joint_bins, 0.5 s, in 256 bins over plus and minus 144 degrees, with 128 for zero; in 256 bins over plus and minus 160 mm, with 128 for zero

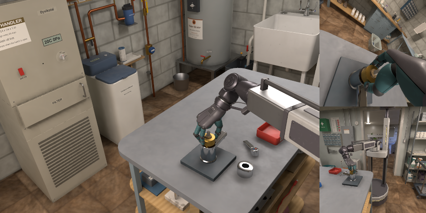R joints 11 89 134 37 -84 -90, 680 -13 998, 7 -3 -100, 26 97 -1, 44, tips 15 18 122, 24 76 123, 6 77 123, -8 28 67, -17 30 58. Torso joints 708. Camera 75 590 1678, 71 -47 -53, -59 -80 -9

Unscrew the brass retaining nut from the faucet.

127 128 166 126 115 110 134 128 118 130 129 135 129 128 135 129 128 129 131 127 128 128 128
